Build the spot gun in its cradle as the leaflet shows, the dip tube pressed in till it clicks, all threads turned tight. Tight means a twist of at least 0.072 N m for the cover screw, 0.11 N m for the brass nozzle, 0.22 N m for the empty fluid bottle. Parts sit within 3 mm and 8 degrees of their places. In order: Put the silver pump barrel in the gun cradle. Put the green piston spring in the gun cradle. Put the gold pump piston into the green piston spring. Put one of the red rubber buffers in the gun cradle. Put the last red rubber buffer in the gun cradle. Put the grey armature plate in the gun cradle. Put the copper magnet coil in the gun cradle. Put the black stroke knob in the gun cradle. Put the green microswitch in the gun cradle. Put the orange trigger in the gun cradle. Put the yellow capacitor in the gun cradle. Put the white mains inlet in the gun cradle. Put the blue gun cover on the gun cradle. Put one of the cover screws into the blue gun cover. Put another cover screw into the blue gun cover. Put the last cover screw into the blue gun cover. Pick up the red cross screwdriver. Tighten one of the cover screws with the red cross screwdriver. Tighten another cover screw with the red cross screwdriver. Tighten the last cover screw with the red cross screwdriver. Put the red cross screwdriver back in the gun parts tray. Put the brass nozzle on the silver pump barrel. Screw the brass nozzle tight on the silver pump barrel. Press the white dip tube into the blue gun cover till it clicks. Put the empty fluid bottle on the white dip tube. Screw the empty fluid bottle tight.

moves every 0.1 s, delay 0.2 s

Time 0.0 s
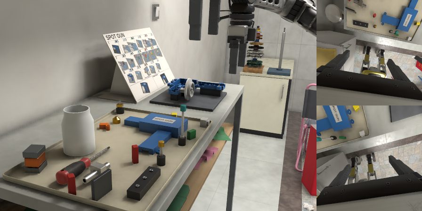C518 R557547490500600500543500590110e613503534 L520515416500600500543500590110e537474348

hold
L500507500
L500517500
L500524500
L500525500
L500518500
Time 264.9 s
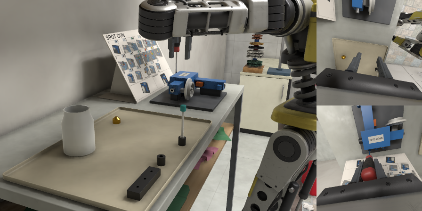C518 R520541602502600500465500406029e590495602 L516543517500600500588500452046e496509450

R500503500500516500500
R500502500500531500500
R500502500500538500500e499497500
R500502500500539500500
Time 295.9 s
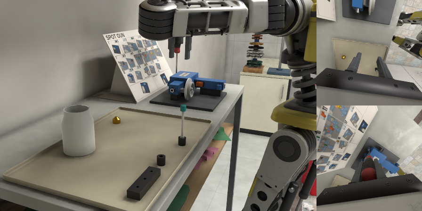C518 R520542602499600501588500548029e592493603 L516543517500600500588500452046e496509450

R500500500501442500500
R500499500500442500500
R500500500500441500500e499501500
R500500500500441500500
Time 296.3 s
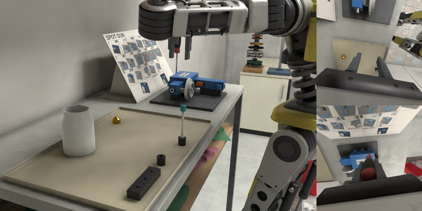C518 R519542602498600501518500598029e592494604 L516543517500600500588500452046e496509450

R500499500500442500500
R500500499501442500500
R500500500501441501500e500500500
R501500499500441500500
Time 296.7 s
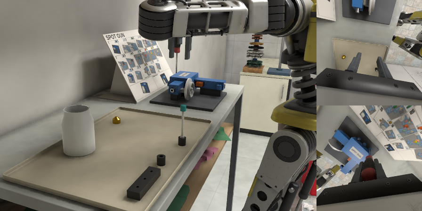C518 R519542602499600498435500576029e592495604 L516543517500600500588500452046e496509450

R501500500500441500500
R500501500500441500500e498500498
R500502500500446500500
R500504500500469500500
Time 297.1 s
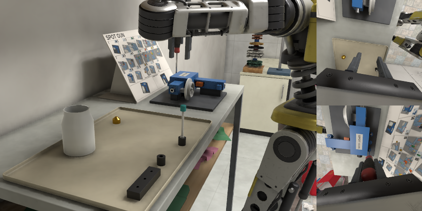C518 R520542602500600498400500497029e591496603 L516543517500600500588500452046e496509450

R500507500500497500500
R500505500500526500500
R500504500500546500500
R500503501500555500500e501497502
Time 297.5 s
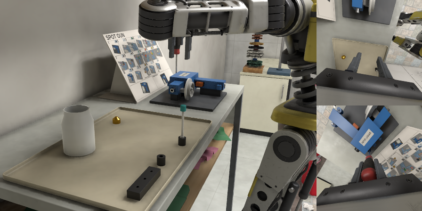C518 R520543602501600498412500452029e591497603 L516543517500600500588500452046e496509450

R500503501500557500500
R500503501500557500500
R499503501500557500500
R499503501500557500500e502499501
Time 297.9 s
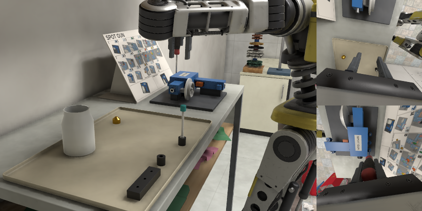C518 R520544602499600498403499526029e592496604 L516543517500600500588500452046e496509450

R500503501500557500500
R500503501500557500500
R500503501500557500500e499498500
R500503501500557500500
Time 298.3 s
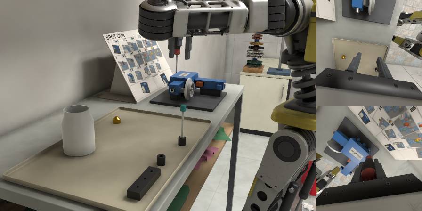C518 R520544602498600499456500590029e592496604 L516543517500600500588500452046e496509450

R500503501500557500500
R500503501499557500500e498498499
R500503501499557500500
R500503500500557500500
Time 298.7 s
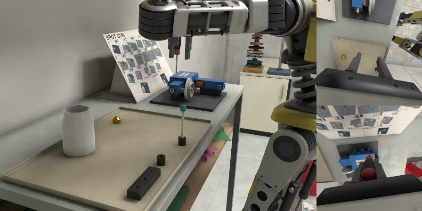C518 R519544602498600501538500592029e592496604 L516543517500600500588500452046e496509450

R500503500500557500500
R500503500499557500500e497498498
R500503500499553500500
R500503500500534500500
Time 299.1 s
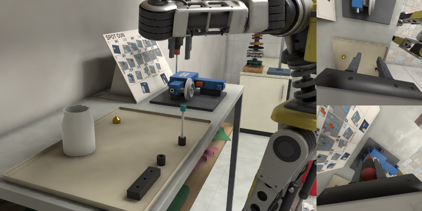C518 R520544602499600502595500532029e592495604 L516543517500600500588500452046e496509450

R500503500500513500500
hold
hold
R500503500500526500500
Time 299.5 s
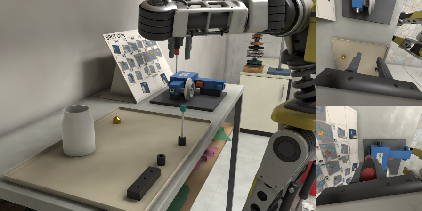C518 R520544602500600502598500482029e591494603 L516543517500600500588500452046e496509450

R500503500500546500500e497498498
R500503500500534500500
R500503500500514500500
hold
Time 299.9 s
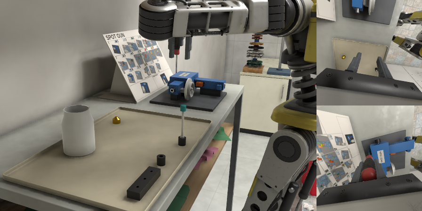C518 R520544602501600502587500451029e591493603 L516543517500600500588500452046e496509450

hold
R500502501499498500500
R500501501499494500500
R500499500500495500500
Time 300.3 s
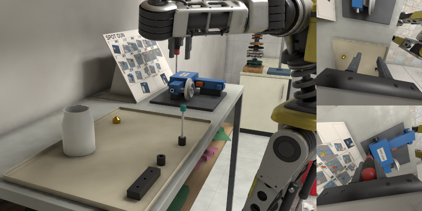C518 R520544602501600502582501442029e591493602 L516543517500600500588500452046e496509450

R500497500
R500494500
R500493500
R500494500
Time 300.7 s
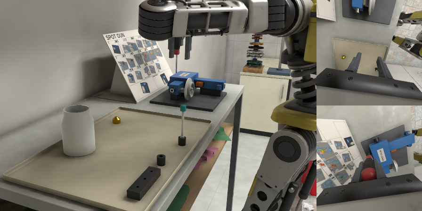C518 R520543602501600502585500448029e591493603 L516543517500600500588500452046e496509450

hold
R500499500
hold
hold
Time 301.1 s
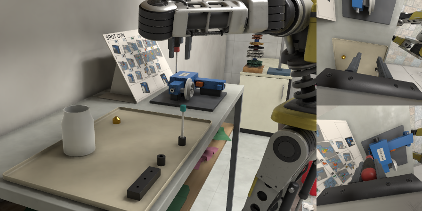C518 R520541602501600502585500447029e591492602 L516543517500600500588500452046e496509450

R500488500500498500500
R501478500500494500500
R506481498500480499500
R511489496499465499500
R514494496499455499500e513495511
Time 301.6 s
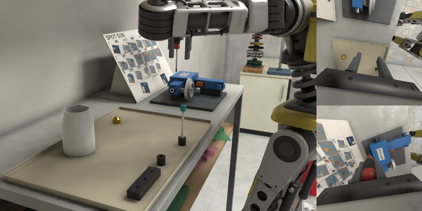C518 R520536602501600502587500451029e591490602 L516543517500600500588500452046e496509450

R515496495499451499500e513495511
R515497494499449499500
R515498495499449499500
R516498496500449499500
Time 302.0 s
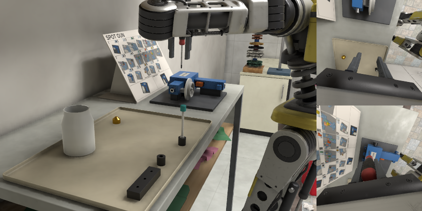C518 R525533600501600501599499512029e596488606 L516543517500600500588500452046e496509450

R515498495500449499500e512500509
R515499494499449499500e510500508
R515499495499449499500e510501508
R515500495499449499500
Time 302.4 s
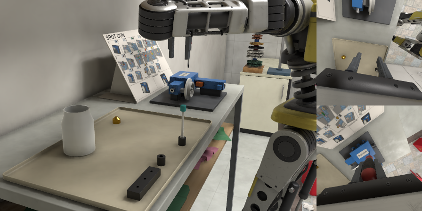C518 R532532598501600502561498579029e602489610 L516543517500600500588500452046e496509450

R515500495499449499500
R515500495499449499500
R515500495499450499500e511503507
R515501495500450499500e510502506
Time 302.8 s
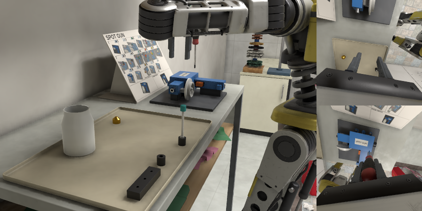C518 R539532596501600501488499599029e606491614 L516543517500600500588500452046e496509450

R515501495500449499500e510503506
R515501495499449499500e510504506
R515501495499449499500e513499506
R515501495499449499500e513495505
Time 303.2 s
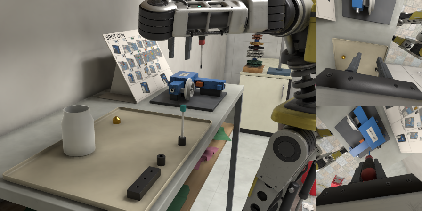C518 R546532593501600501422500563029e611492617 L516543517500600500588500452046e496509450

R515501494499449499500e511499505
R515501494499449499500e509505505
R515502495499449499500e509507505
R515503496499449499500e510506505
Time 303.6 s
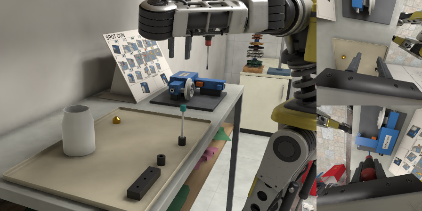C518 R552533591502600501401502490029e616492619 L516543517500600500588500452046e496509450

R515503495499449500500e512498504
R515503495498449500500e513496504
R515503495499449499500e510502504
R515505495499451499500e508508504
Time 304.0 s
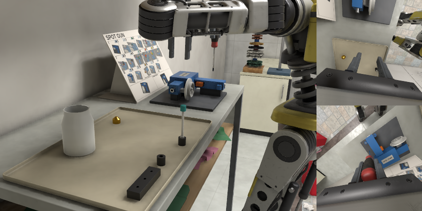C518 R559534589502600501437502423029e621493621 L516543517500600500588500452046e496509450

R514507495499454500500e509509504
R510507496499465500500e507507503
R506506498499478499500
R503504499500488499500
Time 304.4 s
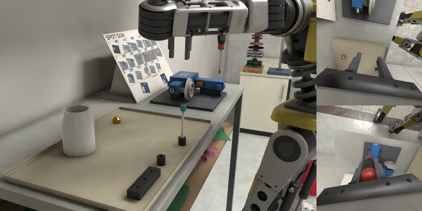C518 R565536586502600501506500400029e625495623 L516543517500600500588500452046e496509450

R502503499500493500500
hold
R500501500500499500500
hold
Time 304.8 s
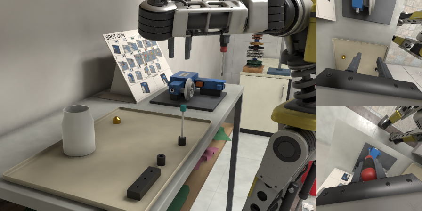C518 R567538585502600500529500404029e626497623 L516543517500600500588500452046e496509450

R500500500
hold
hold
R499500499500509500500
R499502498500518500500
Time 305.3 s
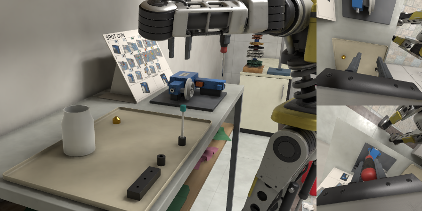C518 R568539585502600500530500405029e626498623 L516543517500600500588500452046e496509450

R499504499500521500500
R500505500500520501500
R500505500500513501500
R500505500
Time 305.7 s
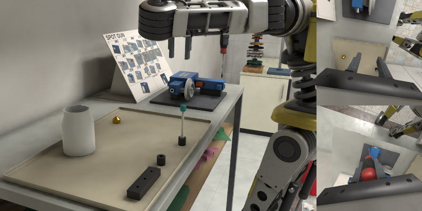C518 R567540585502600500505500400029e626498623 L516543517500600500588500452046e496509450

R500506500
R500506500
R500504500
R500503500
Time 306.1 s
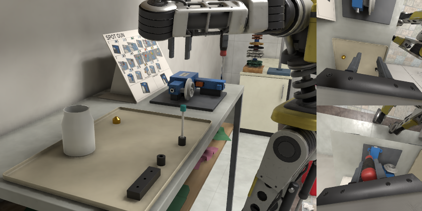C518 R567542585502600500498500400029e626499624 L516543517500600500588500452046e496509450

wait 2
R500502500500524500500e502495500
R500501500500549500500
R500501500500557500500
R499501500500558500500
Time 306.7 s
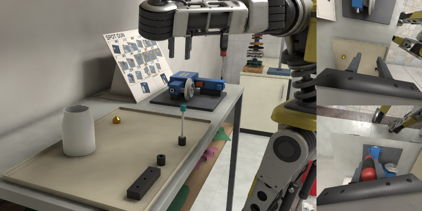C518 R567542585502600500483500401029e626498624 L516543517500600500588500452046e496509450

R499501500500558500500e503493500
R500500500500558501500
R500500500500558501500
R500500500500557500500
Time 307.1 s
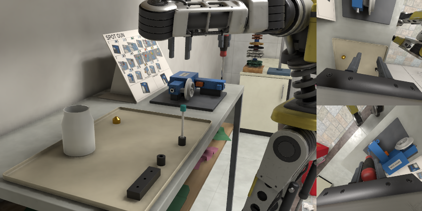C518 R567543585501600498414500450029e627496624 L516543517500600500588500452046e496509450

R499500500500557500500e502492499
R499500500500556500500
R500501501500548500500
R500502501500538500500
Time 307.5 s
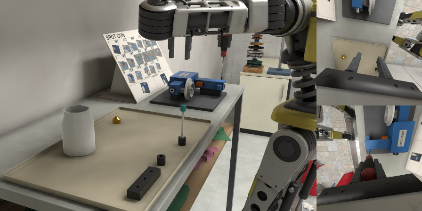C518 R567543585499600498406500534029e629494623 L516543517500600500588500452046e496509450

R500502500500533500500
R500502500500530500500e500495499
R500502500500519500500
hold
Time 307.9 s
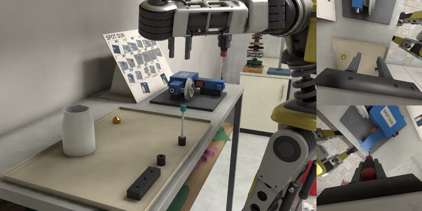C518 R567543585498600499444500583029e629492623 L516543517500600500588500452046e496509450

hold
R500503500500524500500
R500503500500548500500
R500503501500556500500e500493498
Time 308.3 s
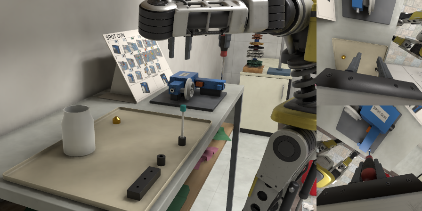C518 R567543585498600500459500591029e629491623 L516543517500600500588500452046e496509450

R500503501500556500500
R500503500500557500500
R500503500500557500500
R500503500500557500500e499492498
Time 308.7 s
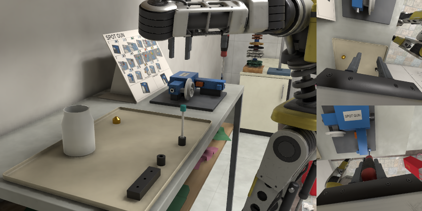C518 R567543585498600501536500593029e629488622 L516543517500600500588500452046e496509450

R500503500500557500500
R500503500500557500500
R500503501500557500500e500493498
R501503500500557500500
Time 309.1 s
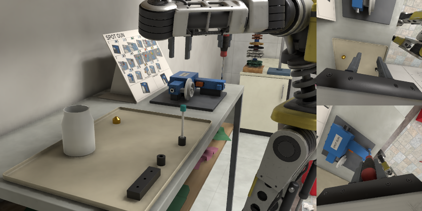C518 R567543585500600502595500533029e629485621 L516543517500600500588500452046e496509450

R501503500500553500500
R500503500500533500500
hold
hold
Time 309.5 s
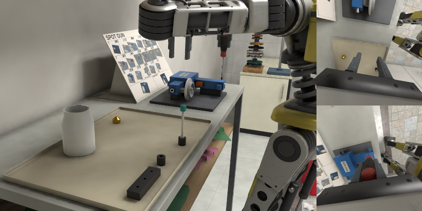C518 R567543585501600502587500451029e628482620 L516543517500600500588500452046e496509450

R500503500500500500500
hold
hold
R500498500
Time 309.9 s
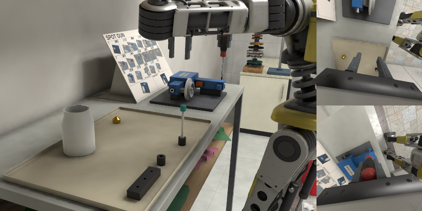C518 R567543585501600502581500442029e628482620 L516543517500600500588500452046e496509450

R500494500500495501500
R500493500500475501500e503498500
R501497500500453500500e501503501
R500499500500443499500
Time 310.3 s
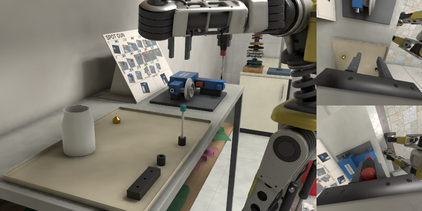C518 R567541585500600502586501448029e629482620 L516543517500600500588500452046e496509450

R500500500500442500500
R499500500500442500500e501507503
R500500500500442500500
R500500500500441500500
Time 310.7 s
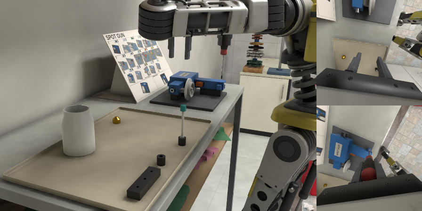C518 R567541585499600502595500530029e629485621 L516543517500600500588500452046e496509450

R500500500501441500500
R500500500501442500500e500506501
R500500499500442500500
R500500500500441500500
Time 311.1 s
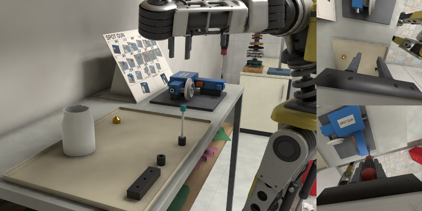C518 R567541585498600501536500593029e629488623 L516543517500600500588500452046e496509450

R500500500500441500500e499506501
R500500500500442500500
R500500500500442500500
R500500500501441500500e498505501
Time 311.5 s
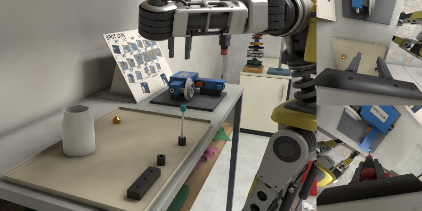C518 R567541585498600499450500587029e629491623 L516543517500600500588500452046e496509450

R500500500501441500500
R500500499500441500500
R500500500500442500500e497506500
R500500500500442500500
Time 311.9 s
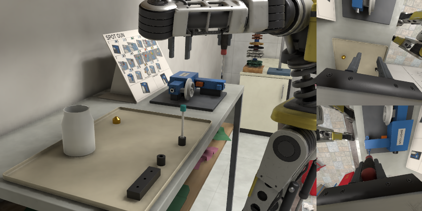C518 R567541585500600498401500516029e628494624 L516543517500600500588500452046e496509450

R500500500500441500500
R500501500500441500500e498503500
R500502500500446500500
R500504500500469500500
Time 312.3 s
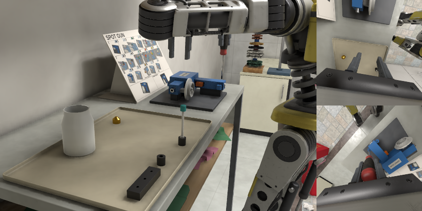C518 R567541585501600498426500433029e627497624 L516543517500600500588500452046e496509450

R500506500500497500500
R500505500500526501500
R500503500500548501500
R500503500500557500500e503495500
